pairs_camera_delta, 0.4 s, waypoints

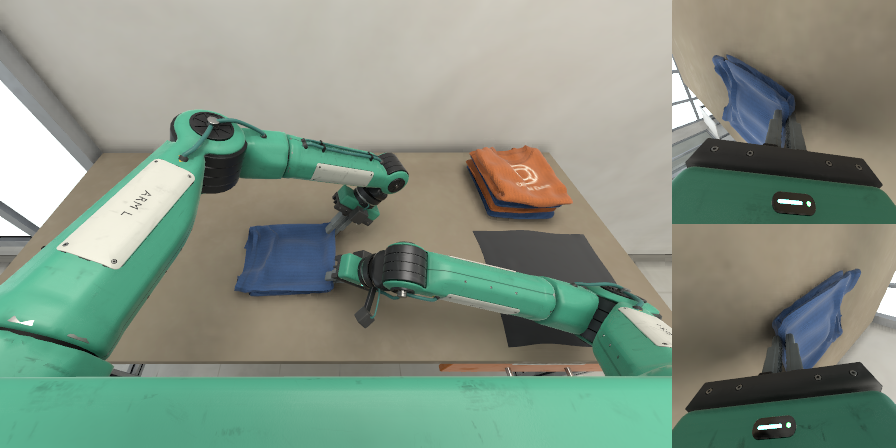R -7 123 626, -60 23 77, -78 -39 -50, 7. L -9 15 712, -62 62 49, 78 38 50, 7. Base. Head 0 52. Camera 1407, 0 -61 -79

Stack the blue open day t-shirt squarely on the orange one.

R: position x=-58 y=-89 z=-109 rotation rx=+0.1 ry=+14.6 rz=-11.3 grip=-3 | L: position x=-48 y=-90 z=-108 rotation rx=-0.3 ry=+14.3 rz=-11.0 grip=-3 | base forward=+0 left=+0 turn_left=+0.0
